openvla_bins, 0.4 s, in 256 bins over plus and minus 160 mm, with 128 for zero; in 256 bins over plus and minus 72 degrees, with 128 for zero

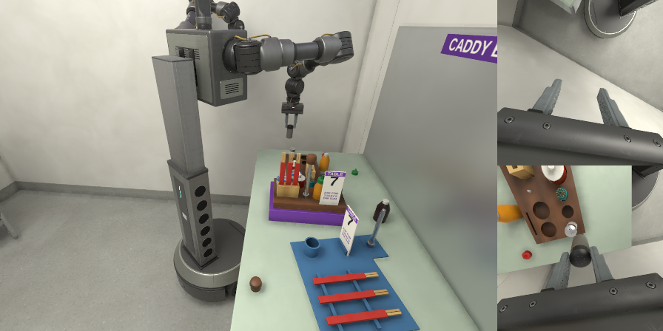R 228 -218 1291, -1 86 51, -100 -6 8, 33. L -70 -601 1440, 0 86 51, -98 10 -16, 60. Base. Camera 1507, 0 -86 -51

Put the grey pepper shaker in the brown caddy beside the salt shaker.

130 133 123 128 128 128 68 128 128 128 128 128 128 139 128 128 128
